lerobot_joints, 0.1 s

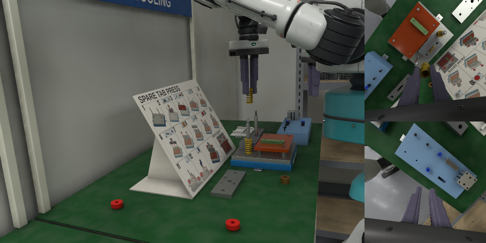R joints 100 71 -90 125 -82 97 1, 360 -300 177, 0 -1 -100, 80 -60 1, 18. L joints 118 16 -105 95 117 -83 58, 419 28 225, -1 1 -100, 27 96 1, 21. Torso joints 334. Base. Camera -244 907 370, 74 -64 -22, -66 -75 -6
{"right_j1.pos": 100.1, "right_j2.pos": 71.0, "right_j3.pos": -89.6, "right_j4.pos": 124.6, "right_j5.pos": -81.9, "right_j6.pos": 96.6, "right_j7.pos": 0.7, "right_grip.pos": 14, "left_j1.pos": 117.9, "left_j2.pos": 15.8, "left_j3.pos": -104.7, "left_j4.pos": 94.9, "left_j5.pos": 116.7, "left_j6.pos": -82.7, "left_j7.pos": 58.1, "left_grip.pos": 16, "t1.pos": 334.0, "forward.pos": 0.0, "left.pos": 0.0, "turn_left.pos": 0.0}

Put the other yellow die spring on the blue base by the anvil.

{"right_j1.pos": 100.1, "right_j2.pos": 71.0, "right_j3.pos": -89.6, "right_j4.pos": 124.6, "right_j5.pos": -81.9, "right_j6.pos": 96.5, "right_j7.pos": 0.7, "right_grip.pos": 14, "left_j1.pos": 116.4, "left_j2.pos": 12.3, "left_j3.pos": -105.0, "left_j4.pos": 94.0, "left_j5.pos": 115.7, "left_j6.pos": -80.1, "left_j7.pos": 60.4, "left_grip.pos": 0, "t1.pos": 334.1, "forward.pos": 0.0, "left.pos": 0.0, "turn_left.pos": 0.0}
